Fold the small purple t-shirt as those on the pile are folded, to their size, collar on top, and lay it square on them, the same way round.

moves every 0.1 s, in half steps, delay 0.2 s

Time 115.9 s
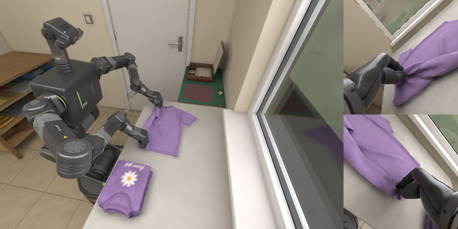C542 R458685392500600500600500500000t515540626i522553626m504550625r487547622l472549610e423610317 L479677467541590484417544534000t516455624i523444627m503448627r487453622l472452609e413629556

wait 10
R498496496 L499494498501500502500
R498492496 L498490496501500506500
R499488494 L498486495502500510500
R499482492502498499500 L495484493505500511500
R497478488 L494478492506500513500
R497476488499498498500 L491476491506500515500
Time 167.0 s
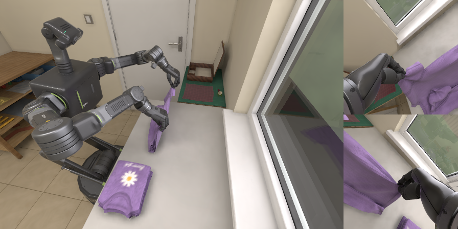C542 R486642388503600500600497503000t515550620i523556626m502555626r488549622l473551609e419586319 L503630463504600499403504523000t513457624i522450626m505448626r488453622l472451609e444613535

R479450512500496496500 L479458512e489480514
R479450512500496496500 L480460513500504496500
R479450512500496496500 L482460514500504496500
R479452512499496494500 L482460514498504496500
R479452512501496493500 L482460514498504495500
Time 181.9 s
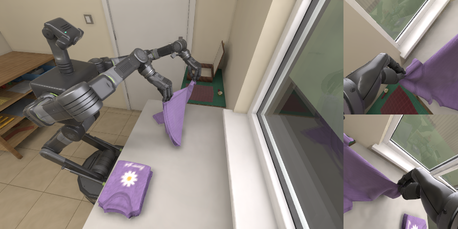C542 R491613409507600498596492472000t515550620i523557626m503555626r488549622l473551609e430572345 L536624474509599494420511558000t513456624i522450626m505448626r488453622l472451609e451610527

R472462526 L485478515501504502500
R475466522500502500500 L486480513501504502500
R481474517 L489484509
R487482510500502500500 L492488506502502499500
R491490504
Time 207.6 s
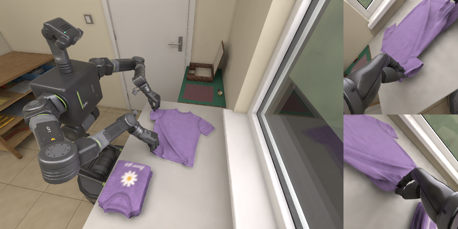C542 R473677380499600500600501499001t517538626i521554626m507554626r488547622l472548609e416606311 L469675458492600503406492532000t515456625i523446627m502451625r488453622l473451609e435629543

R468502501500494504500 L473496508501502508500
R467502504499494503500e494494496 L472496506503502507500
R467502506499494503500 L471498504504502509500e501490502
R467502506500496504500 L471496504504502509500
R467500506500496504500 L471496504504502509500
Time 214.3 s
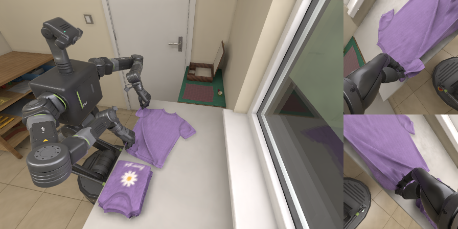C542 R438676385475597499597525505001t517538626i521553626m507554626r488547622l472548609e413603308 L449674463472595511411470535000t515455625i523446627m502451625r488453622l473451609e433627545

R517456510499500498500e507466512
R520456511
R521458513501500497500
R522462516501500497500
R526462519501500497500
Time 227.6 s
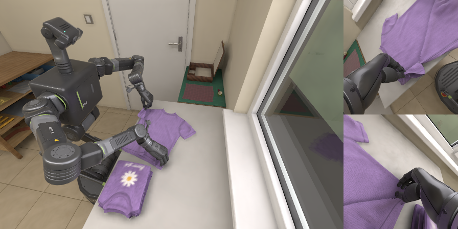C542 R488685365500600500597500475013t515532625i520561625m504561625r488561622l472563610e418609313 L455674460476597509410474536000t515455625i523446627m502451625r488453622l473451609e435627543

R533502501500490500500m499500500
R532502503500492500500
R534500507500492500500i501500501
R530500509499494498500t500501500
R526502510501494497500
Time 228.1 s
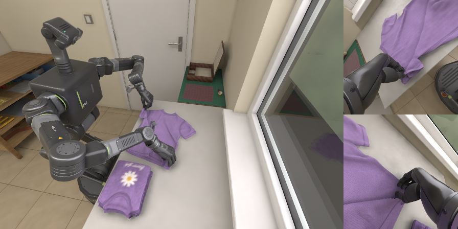C542 R497686365499600500599501484013t515533624i521561625m504561625r488561622l472563610e422609316 L455674460476597509410474536000t515455625i523446627m502451625r488453622l473451609e435627543

R518502507
R513502505500498500500
R506502504
Ri500502500
hold
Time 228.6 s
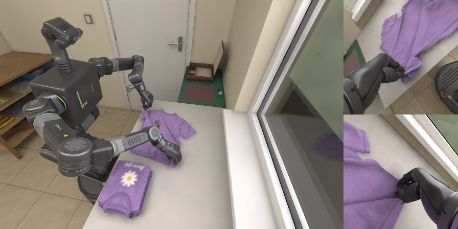C542 R503685367500600500599500488012t515533624i521560626m504561625r488561622l472563610e424609319 L455674460476597509410474536000t515455625i523446627m502451625r488453622l473451609e435627543

hold
L499498498
L511500495498500496500
L523500492498500495500
L528500490498500495500
L528500490499500494500
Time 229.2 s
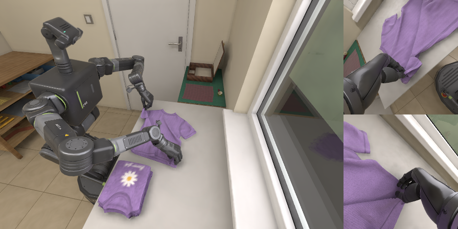C542 R503686367500600500599500488012t515533624i521560625m504561625r488561622l472563610e424609319 L456674459478597509410476536000t515455625i523446627m502451625r488453622l473451609e435628542

L516500493
L503500497499500498500
Ri499502501
Rm501500501 L498498501
hold
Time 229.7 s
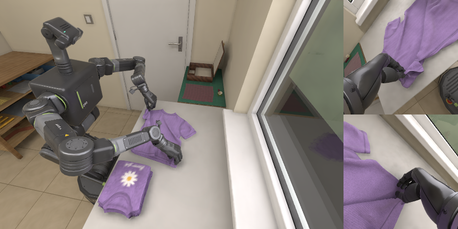C542 R503686367500600500599500488012t515533624i521560625m504561625r488561622l472563610e424609319 L461674458481598508409479536000t515455625i523446627m502451625r488453622l473451609e436629541

R499502498
R502502499
R508502499i501501500
R515502500500498500500m499501500
R521502502t500499500
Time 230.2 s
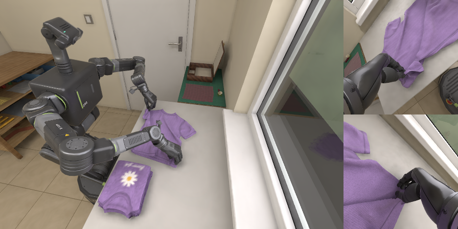C542 R504685367500600500599500488012t515533624i520561626m505560626r488561622l472563610e425609320 L461674458481598508409479536000t515455625i523446627m502451625r488453622l473451609e436628541

R526502504500498500500m499502500
R528502503500498500500
R529502502500498500500
R529502502500498500500
R527502501500498500500t501501499i500502500
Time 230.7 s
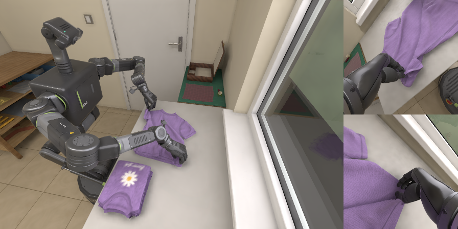C542 R511686368500600500599500490014t515532624i521560625m504561625r488561622l472563610e428610324 L461674458481598508409479536000t515455625i523446627m502451625r488453622l473451609e436628541

R522502501500498500500
R516500502
R509500500t500502500i500501500r500498500l500498500
R504500500t501509498i500496499m500498499r500495500l500495500
Rt502518494i499491497m501495498
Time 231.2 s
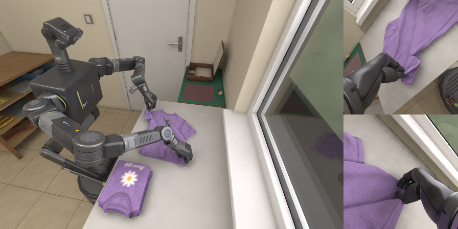C542 R517686369500600500600500491013t515533624i521561625m504561625r488561622l472563610e431611328 L461674458481598508409479536000t515455625i523446627m502451625r488453622l473451609e436628541

Rt502522491i499488496m501494497
Rt501513495i500492498m500496499r500498500l500498499
Rt501506498i500495499
R497496499t500497502i500498500m500501501r500498500l500498500
R497486499499498498500t500495502i500499500m500501501r500498500l500498500
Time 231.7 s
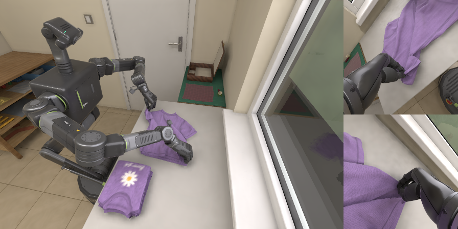C542 R517686369500600500600500491000t516548619i521555624m504555623r488556622l472557609e431611328 L461674458481598508409479536000t515455625i523446627m502451625r488453622l473451609e436628541

R498472501t500495502r500498500
R499460503501496497500t500495502i500499500
R500452509501494497500t500490503i500505501m500504501r500507500l500508500
R497452519501494497500
R496472517499496498500l500506500
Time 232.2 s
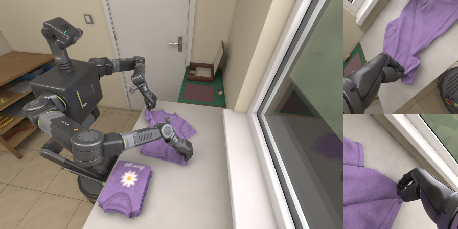C542 R517678370502600500600498494002t515540623i521556625m504557624r488555622l472557609e430608327 L461674458481598508409479536000t515455625i523446627m502451625r488453622l473451609e436628541

hold
hold
R499492512500498500500t500499500
R499486527500496500500 L497498499499500498500
R500480546500494500500 L497496499498500496500
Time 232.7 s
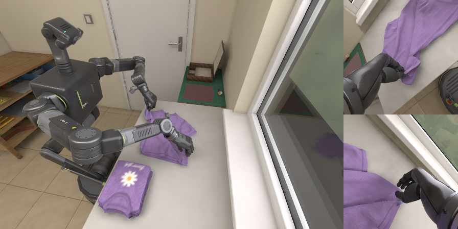C542 R517675373502600500600498496012t515534624i521560625m504560625r488561622l472563609e431606327 L461674458481598508409479536000t515455625i523446627m502451625r488453622l473451609e436628541

R500478559502492499500 L498498501498500495500
R501478572501490497500 L498498501497500493500
R501482581499490498500 L496498500497500493500
R500488585499490498500 L496498500498500495500
R499494586501488497500 L497498499498500495500
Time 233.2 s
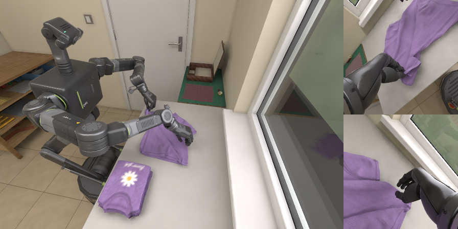C542 R518670390503600500600497504012t515533624i521560625m504560625r488561622l472563609e435604335 L461674458486599506408484537000t515455625i523446627m502451625r488453622l473451609e435629543

R498502584501488497500 L497498499498500495500
R497506587501488497500 L497498499498500495500
R496512589501490497500 L496498500498500495500
R495518588500490496500 L496496502499500494500
R494520581500490496500 L496498502500500496500
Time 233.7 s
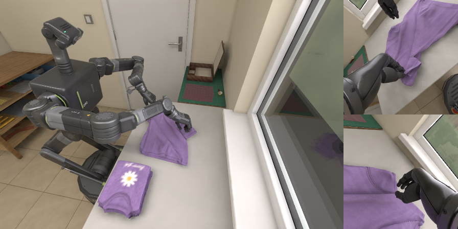C542 R518671414505600501599495514012t515533624i521560625m504560625r488561622l472563609e441606350 L461674458490599503408490537000t515455625i523446627m502451625r488453622l473451609e433629544

R494522577501490497500 L497498499498500496500
R494530566502490499500 L497498499498500496500
R496534554502492499500 L496496500498500496500
R497530538 L496498500498500496500
R498522525499496498500e501534522 L497498499
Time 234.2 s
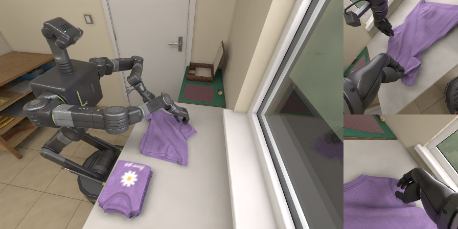C542 R517679433506600502597494523012t515533624i521560625m504560625r488561622l472563609e444612364 L461674458494600502407494537000t515455625i523446627m502451625r488453622l473451609e432629545

R498510510e499528507
R496502502
hold
hold
hold
hold
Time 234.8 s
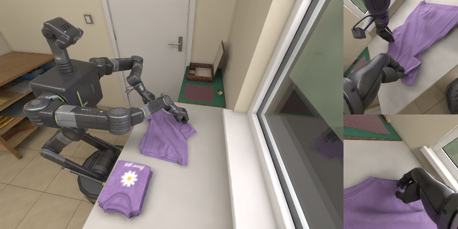C542 R516682437507600501597493525012t515533624i521560625m504560625r488561622l472563609e444617367 L461674458495600502407495537000t515455625i523446627m502451625r488453622l473451609e431629545

R499500498
R499508498
R497514499
R497514499
R499510498502502499500
R499506498
R497504497
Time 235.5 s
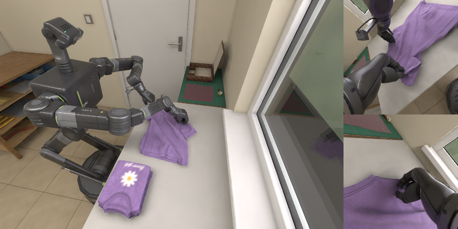C542 R517685437507600502597493524012t515533624i521560625m504560625r488561622l472563609e444618367 L461674458495600502407494537000t515455625i523446627m502451625r488453622l473451609e431629545

hold
hold
Rt500499501
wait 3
R500504500500498500500
R505502502500496500500
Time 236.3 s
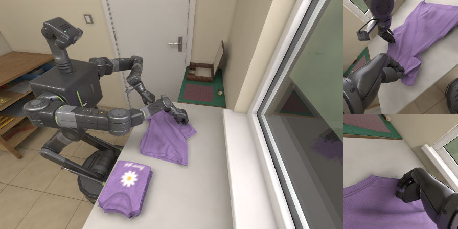C542 R517685437507600502597493524012t515534624i521560625m504560625r488561622l472563609e444619367 L461674458495600502407495537000t515455625i523446627m502451625r488453622l473451609e431629545

R509502505501496497500
R515502509500494496500
R519502513501490493500
R523500518501488493500
R526500519501488493500
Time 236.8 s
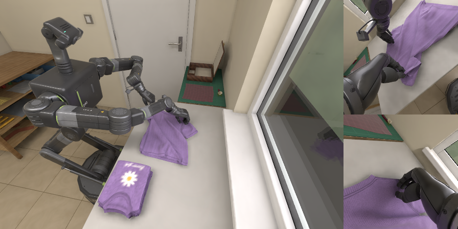C542 R520685439509600503595490529012t515533625i521560625m504560625r488561622l472563609e444620370 L461674458495600502407495537000t515455625i523446627m502451625r488453622l473451609e431629545

R528500518503488492500
R526498519503488492500
R526498519503488492500
R525498517504488494500
R522496514504490494500
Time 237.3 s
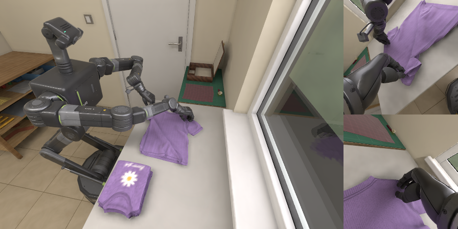C542 R528685444515599506591484539012t515533625i521560625m504560625r488561622l472563609e444623378 L461674458495600502407495537000t515455625i523446627m502451625r488453622l473451609e431629545

R516496512502492495500
R512498508502494495500t501500499
R507498506
hold
hold
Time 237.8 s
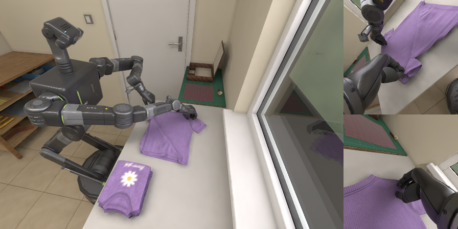C542 R533685448518598509587480545012t515533624i521560625m504560625r488561622l472563609e442625385 L461674458495600502407495537000t515455625i523446627m502451625r488453622l473451609e431629545

hold
R496484495t500496500i500504500m500504500r500504500l501504500
R492468492500502500500t500489500i500509500m500510500r500510500l500510500e505492481
R489454485498504501500i500510500m500511500r500510500l500510500e506484469
R484450479499508503500l500507500
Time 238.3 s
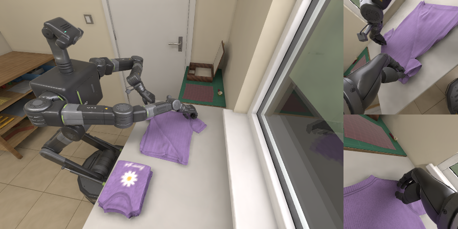C542 R532682447518598509587480544020t515529624i521564625m504564625r488565622l472567609e443624382 L461674458495600502407495537000t515455625i523446627m502451625r488453622l473451609e431629545

R477452467499510503500m500503500
R467460455498512505500e501484434
R458464440498514505500t500500501e498488422
R450468432499514507500e496482421
R445470424497516508500
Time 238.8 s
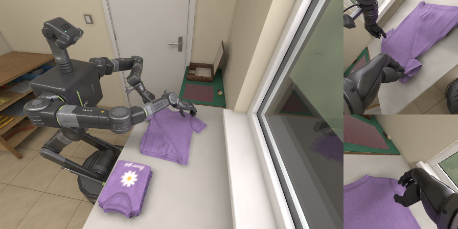C542 R526671438516599506592483536035t515522624i521571625m504572625r488571622l472574609e444618366 L461674458495600502407494537000t515455625i523446627m502451625r488453622l473451609e431629545

R442478423498516510500
R441482421498516510500
R437488423498516510500
R438492429497514508500
R438496433497514508500
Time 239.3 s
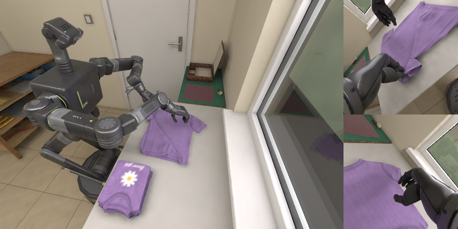C542 R510665417510599502597490521034t515522625i521571625m504572625r488571622l472574609e439613343 L461674458495600502407495537000t515455625i523446627m502451625r488453622l473451609e431629545

R436500439500514509500
R435504441500514509500
R430504441499514507500
R427504445499512507500
R426506447499512507500
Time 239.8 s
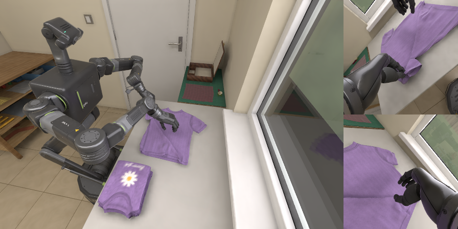C542 R494665400504600501600496508034t515522625i521571625m504572625r488571622l472574609e431611327 L461674458495600502407495537000t515455625i523446627m502451625r488453622l473451609e431629545

R427510449499514507500
R426512452500516504500
R428514455499516503500
R432520460499514503500
R441522469501512502500
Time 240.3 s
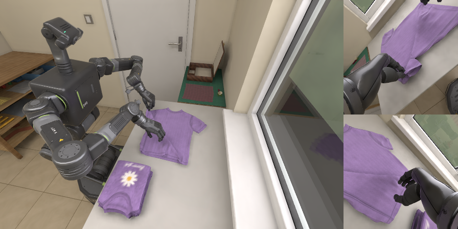C542 R474668387501600500600499495034t515522625i521571625m504572625r488571622l472574609e420612314 L461674458495600502407494537000t515455625i523446627m502451625r488453622l473451609e431629545

R455518478500510500500
R469514485498508501500
R482508495
hold
hold
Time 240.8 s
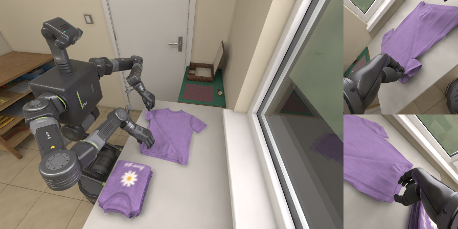C542 R464673382501600500599499487034t515522625i521571625m504572625r488571622l472574609e415615310 L461674458495600502407494537000t515455625i523446627m502451625r488453622l473451609e431629545

hold
R498502501t500502500i500499500m500498500r500499500l500499500
R498506501
R499512503
R497518503
R498524505
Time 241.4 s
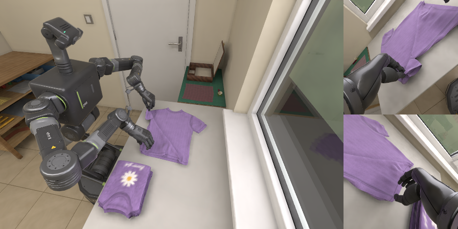C542 R464674382500600500599500487031t515524625i521570625m504570625r488571622l472573609e415616310 L461674458495600502407495537000t515455625i523446627m502451625r488453622l473451609e431629545

R498526505
R498524505501502502500
R498520505
R497514503
R499508503
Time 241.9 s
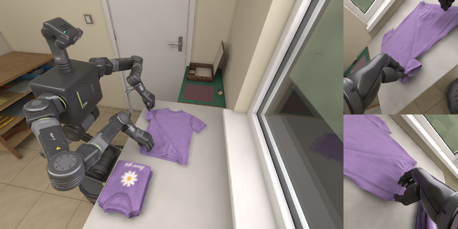C542 R464681384499600500599501486031t515524625i521570625m504570625r488570622l472573609e417620312 L461674458495600502407494537000t515455625i523445627m502451625r488453622l473451609e431629545

R498504501
hold
hold
hold
R498502501
R500508500
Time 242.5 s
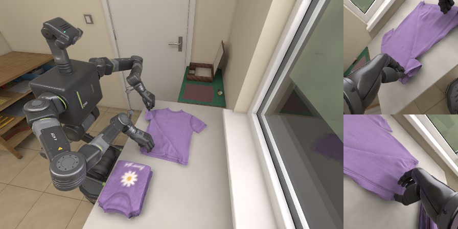C542 R464683384499600500599501486031t515524625i521570625m504570625r488570622l472573609e417620312 L461674458495600502407494537000t515455625i523445627m502451625r488453622l473451609e431629545

R499512498501500497500
R497514499
R498512501
R498508501
hold
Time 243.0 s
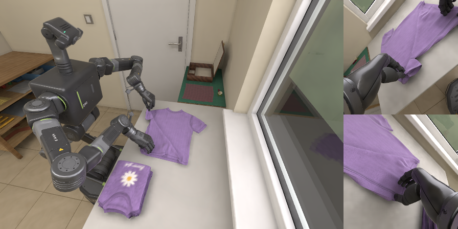C542 R464685384501600500599499486031t515524625i521570625m504570625r488570622l472573609e416622312 L461674458495600502407495537000t515455625i523445627m502451625r488453622l473451609e431629545

Rt501500500
R497504499
R497502499t501499500
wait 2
Rt501505500i500495500m500496500r500494500l500495500
hold
Ri500495500m500496500r500494499l500495500
Rt500505500i500494500m500496500r500494499l500495500
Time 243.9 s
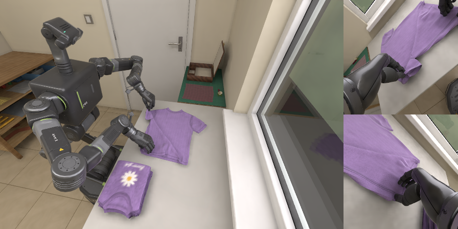C542 R464685384500600501599500486027t515525624i521568626m504568625r488568622l472570609e416622312 L461674458495600502407495537000t515455625i523445627m502451625r488453622l473451609e431629545

Rm500496500r500494500l500495500
Rt500504500i500494500m500495500l500495500
Rt500504500i500494500m500495500r500495500l500495500
Rt500505500i500494500m500495500r500495500l500495500
Rt500505500i500493499m500495500r500495500l500495500
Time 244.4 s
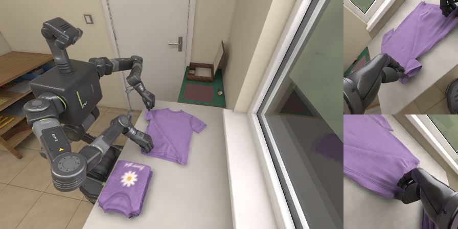C542 R464685384501600501599500486015t515531624i521560626m504561625r488559622l472563609e416622312 L461674458495600502407495537000t515455625i523445627m502451625r488453622l473451609e431629545

Rt500505500i500493499m500495500r500495500l500495500
Rt500506500i500493500m500495500r500495500l500495500
Rt500506500i500495500m500495500r500495500l500495500
Rt500507500i500495499m500495500r500495500l501495500
Rt500503499i500495499m500495500l501495500
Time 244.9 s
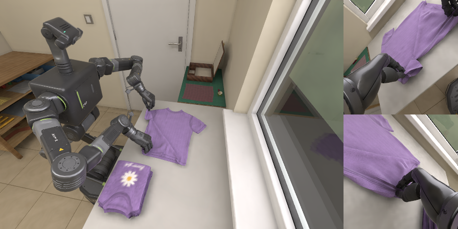C542 R464685384501600501599499486003t515536625i521553626m504555625r488552622l472556609e416622312 L461674458495600502407495537000t515455625i523445627m502451625r488453622l473451609e431629545

Rm500494499
R499502498t502522492i498489496m500495497
Rt504539482i497482491m501491494
Rt507550470i497475486m501488492
R497502499t507548471
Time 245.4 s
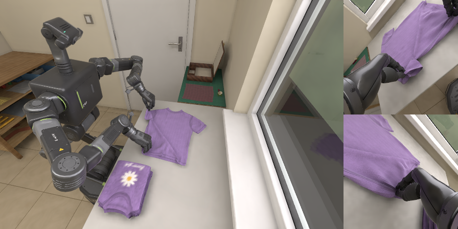C542 R464685384501600501599500486000t515536625i521549625m504550626r488547622l473549609e417622312 L461674458495600502407494537000t515455625i523445627m502451625r488453622l473451609e431629545

R497502499
hold
R497504499
hold
hold
R497502499
Ri497473486
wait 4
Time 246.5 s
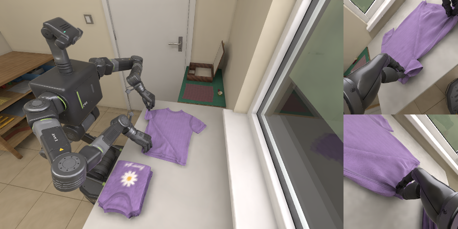C542 R464685384501600500599499486000t515541625i521551626m507552626r488547622l473549609e417622312 L461674458495600502407495537000t515455625i523445627m502451625r488453622l473451609e431629545

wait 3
R497498499
R497492497499498503500
R495484498 L498498501
R493476499501498502500 L496498502
R488474499501498502500 L494498501501500502500
R484476498500498504500 L494498501
R482480499500498504500 L493498503502500504500
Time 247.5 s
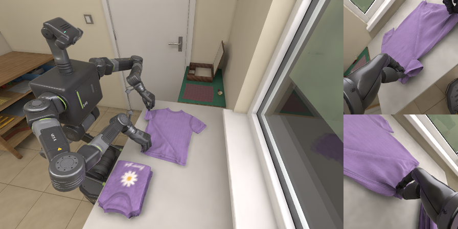C542 R463681384499600500599501488000t515541625i521551626m507552626r488547622l473549609e416620311 L460674459494600502407494537000t515455625i523445627m502451625r488453622l473451609e431629545

R481484497500498504500 L491498504502500504500
R475488498501496506500 L489498505502498504500
R471488498501496508500 L486498504502498505500
R471490498501498508500 L486498504502496505500
R472494497501498506500 L488498503502496505500
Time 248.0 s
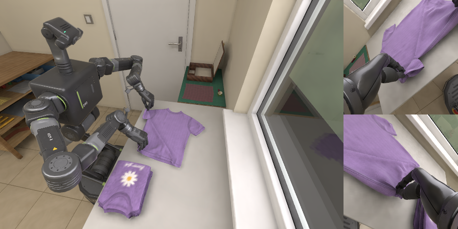C542 R457678383493600500599507490000t515541625i521551626m507552626r488547622l473549609e414617309 L458674460490599504407490536000t515455625i523446627m502451625r488453622l473451609e431629546

R479496498500498504500 L490498502
R484496498500498504500 L493498503501500502500
hold
hold
R497500499
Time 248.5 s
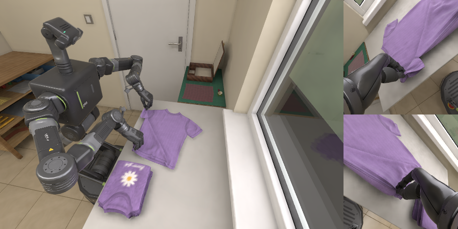C542 R452677383489599500599511492000t515541625i521551626m507552626r488547622l473549609e412616308 L456674460487599504407487534000t515455625i523446627m502451625r488453622l473451609e431628546

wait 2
L497496499
R497496499 L501490497
R497496497501502497500 L504484494499498498500
R496494495 L507476490500498496500
R493494494500502496500 L510468487499500494500
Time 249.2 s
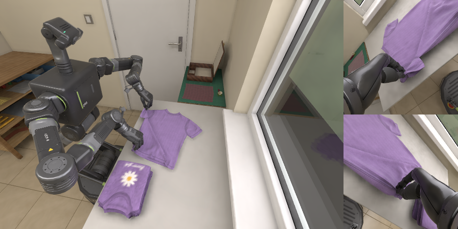C542 R452677383489599501599511492000t515541625i521551626m507552626r488547622l473549609e412616308 L456673460487599504407487534000t515455625i523446627m502451625r488453622l473451609e432628545

R493492494 L515466485497500493500
R492494492500502496500 L521468484497500493500
R494492492499504494500 L528472483498500490500
R496494491499504492500 L531476482497500488500
R499494492499504492500 L536480482495500489500
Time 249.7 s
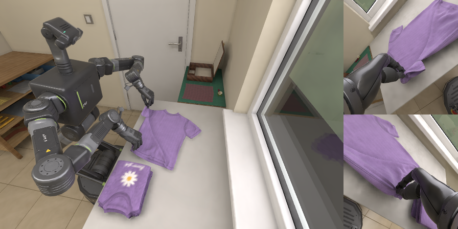C542 R451675381493600501599507489000t515541625i521551626m507552626r488547622l473549609e410616306 L461666456493600503406493534000t515455625i523445627m502451625r488453622l473451609e436627542

R499494494499504494500 L540484482494500487500e510496489
R498496495499504494500 L541490484494500487500
R499498494499502492500 L539496485496500486500
R501500493499502492500 L540502482496500486500
R503502492499504492500 L541506484495500489500
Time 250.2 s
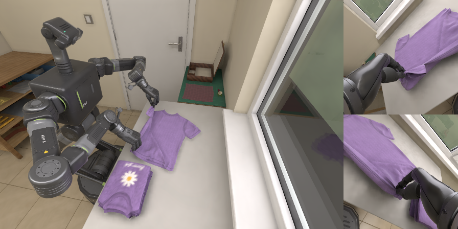C542 R451675379500600501599500486000t515541625i521551626m507552626r488547622l473549609e408617305 L472662452504600499406504534000t515455625i523445627m502451625r488453622l473451609e439627539

R504502494499504492500 L539512485495500489500
R507502495499504492500 L537516486495500489500
R507504495499504492500 L536518486495500489500
R507506495499504492500 L532518488497498488500
R507506495499502492500 L529524487497500488500
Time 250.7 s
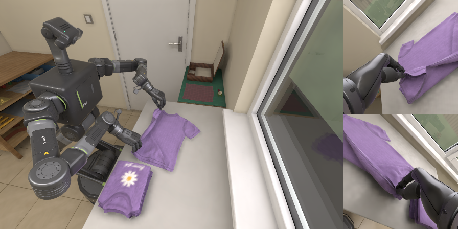C542 R453675377507600499598493483000t515541625i521551626m507552626r488547622l473549609e408619305 L484665447514599495407515534000t515455625i523445627m502451625r488453622l473451609e440631536

R505506496497502493500 L527528488495500489500
R505506496498504495500 L523530492496500491500e498516495
R505506498499504494500 L518528492496500491500e498514495
R504506498 L513522494497500493500
R502504499498502496500 L507516495
